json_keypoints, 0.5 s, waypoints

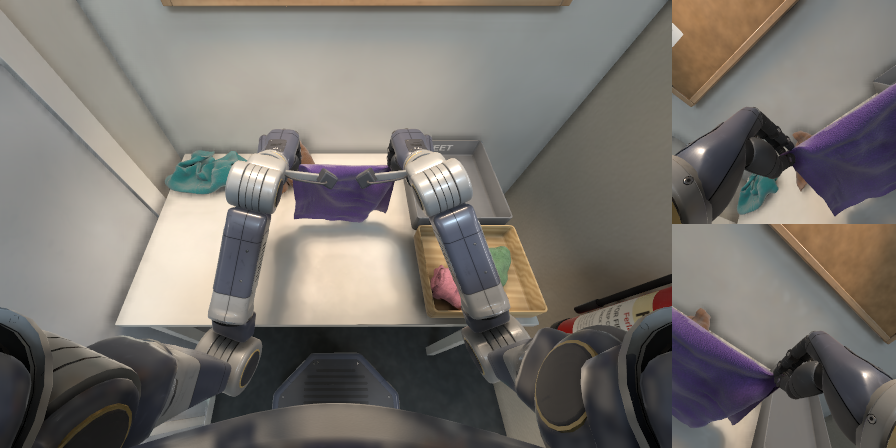R 542 -130 1063, 42 1 -91, 91 2 42, 0, tips 15 38 124, 22 45 124, 4 50 126, -13 47 122, -28 49 109. L 543 91 1061, 42 -2 -91, -91 4 -42, 2, tips 15 -33 124, 22 -50 126, 4 -49 126, -13 -47 122, -28 -49 109. Base. Head 0 58. Camera 102 0 1508, 53 0 -85, 0 -100 0
{"right": {"points": [491.4, -131.2, 1171.8, 532.6, -130.0, 1058.7, 550.7, -129.5, 1067.1], "thumb": [14.9, 38.3, 123.8], "index": [21.7, 45.4, 123.6], "middle": [3.6, 50.3, 125.7], "ring": [-12.8, 47.3, 121.9], "little": [-27.8, 49.0, 109.1]}, "left": {"points": [493.0, 93.8, 1170.1, 533.2, 91.8, 1056.5, 553.0, 90.9, 1065.6], "thumb": [15.3, -32.6, 124.3], "index": [21.7, -50.2, 125.6], "middle": [3.5, -48.8, 126.0], "ring": [-12.6, -47.3, 121.6], "little": [-27.9, -48.7, 109.3]}, "base": [0.0, 0.0, 0.000], "head": [-0.001, 1.012]}

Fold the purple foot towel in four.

{"right": {"points": [507.0, -106.7, 1180.4, 548.2, -105.4, 1067.2, 566.4, -104.9, 1075.6], "thumb": [16.5, 52.7, 118.1], "index": [20.3, 39.2, 120.6], "middle": [4.4, 44.1, 122.5], "ring": [-12.8, 47.2, 121.9], "little": [-27.7, 48.9, 109.1]}, "left": {"points": [508.6, 119.3, 1177.8, 549.6, 117.3, 1064.6, 567.8, 116.5, 1073.0], "thumb": [17.1, -51.3, 118.1], "index": [20.1, -39.5, 121.3], "middle": [4.3, -42.5, 122.6], "little": [-27.9, -48.6, 109.3]}, "base": [-0.1, -0.1, 0.000]}
